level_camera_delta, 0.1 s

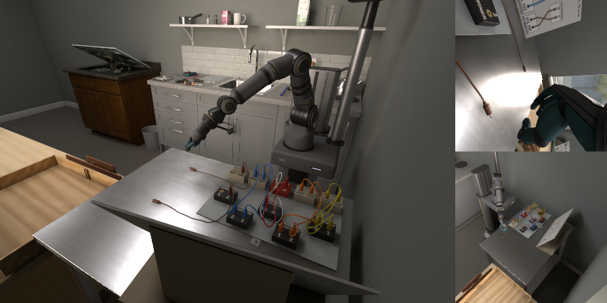R -136 417 769, -47 83 29, -54 -1 -84, 11, tips 14 23 90, 14 57 91, 5 36 62. Base. Camera 621, 1 49 87, 100 -1 0

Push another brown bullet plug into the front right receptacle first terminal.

R490549506506500506501t500500500i500500500m500500499 B500500500
